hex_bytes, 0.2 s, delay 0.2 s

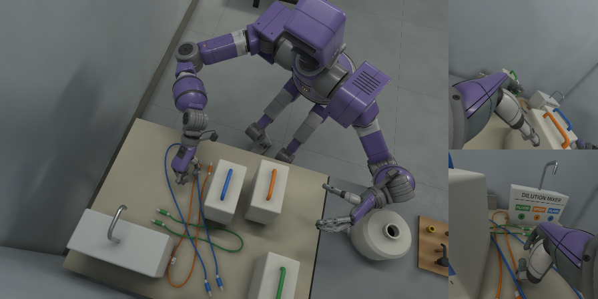R -66 1000 330, 23 91 -34, -68 -10 -72, 12, tips 17 28 106, 17 66 108, 6 44 74, -10 40 66. L 333 816 198, -92 28 27, 31 11 94, 96, tips 15 12 123, 21 -106 124, 4 -106 125, -13 -107 122. Base. Camera 1840, 5 91 41, 100 -5 0

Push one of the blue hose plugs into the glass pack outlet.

7FD7ED8098267F282EE15800800800800800800800800800800800800800800800800800800000800800800800800800800800800800800800800800800
